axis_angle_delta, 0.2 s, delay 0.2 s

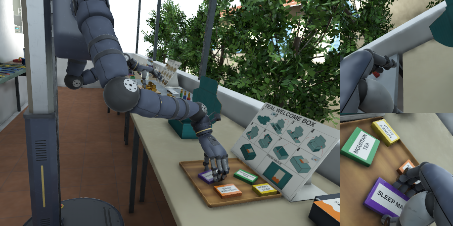R 474 -454 824, 0 0 -100, 32 -95 0, 50, tips 16 15 124, 21 80 126, 4 80 125, -13 79 122, -28 90 109. L 457 292 1002, 43 -13 -89, -90 -8 -42, 96, tips 15 12 123, 21 -101 126, 4 -106 125, -13 -107 121, -28 -104 102. Base. Camera 35 -1048 1234, 37 89 -28, 93 -35 11

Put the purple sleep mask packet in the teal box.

right position: 0.2 0.6 6.2; rotation: -0.29 0.29 0.91 1.1; gripper: 3.5; thumb: 0.0 1.7 -0.2; index: 0.0 -1.1 -0.1; middle: 0.0 -0.6 -0.1; ring: 0.0 -0.2 0.0; little: 0.0 0.0 0.0
left position: 0.0 0.0 0.0; thumb: 0.0 0.0 0.0; index: 0.0 -0.4 -0.2; middle: 0.0 0.0 0.0; ring: 0.0 0.0 0.0; little: 0.0 0.0 0.0
base: 0.0 0.0 0.0
